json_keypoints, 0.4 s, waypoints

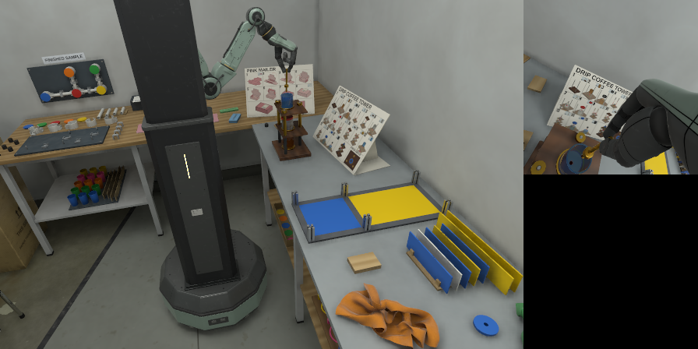R 149 -487 421, 2 0 -100, -16 -99 -1, 0, tips 19 46 148, 22 68 150, 8 54 76, -14 51 68. Base. Camera -1389 -131 885, 83 -11 -54, -18 -98 -7
{"arm": {"points": [146.9, -487.1, 541.4, 150.7, -476.8, 421.5, 147.4, -496.5, 421.3], "thumb": [19.1, 46.3, 148.4], "index": [21.7, 67.6, 150.1], "middle": [8.0, 53.9, 76.1], "ring": [-13.5, 51.4, 67.7]}, "base": [0.0, 0.0, 0.000]}

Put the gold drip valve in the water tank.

{"arm": {"points": [145.6, -487.0, 499.1, 150.8, -476.7, 379.2, 147.4, -496.9, 379.1], "thumb": [21.0, 58.0, 144.7], "index": [23.5, 56.0, 146.2], "middle": [7.9, 53.5, 76.2], "ring": [-13.5, 51.5, 67.6]}, "base": [0.1, 0.0, 0.000]}
